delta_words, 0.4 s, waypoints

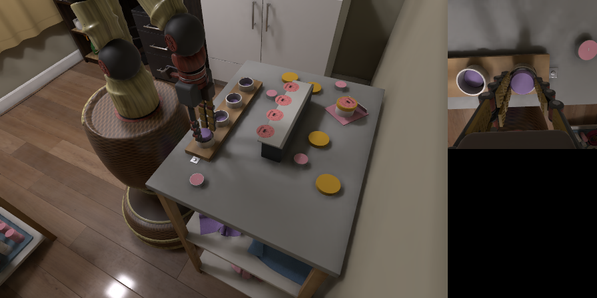R -99 535 531, 0 100 0, -47 0 -88, 41. Base. Camera 601, -6 76 65, 100 7 0

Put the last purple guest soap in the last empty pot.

R down 3 tipaway 0 open 10 B501500500
